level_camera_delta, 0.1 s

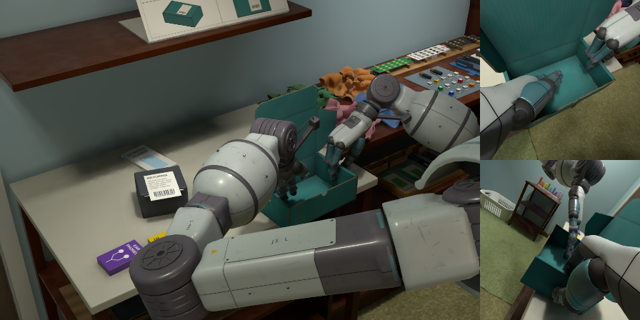R 245 889 1368, -20 97 -14, -79 -25 -56, 0, tips 22 48 152, 24 72 154, 9 56 78. L 167 863 1185, 60 77 -23, 35 -50 -79, 35, tips 72 -128 92, 38 -177 120, 6 -189 127. Base. Camera 1732, -1 52 85, 100 2 0

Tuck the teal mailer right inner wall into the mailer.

R498507500499500498500t504531485i507466483m500499502 L502500501493500496488t500500500m489524520 B500500500
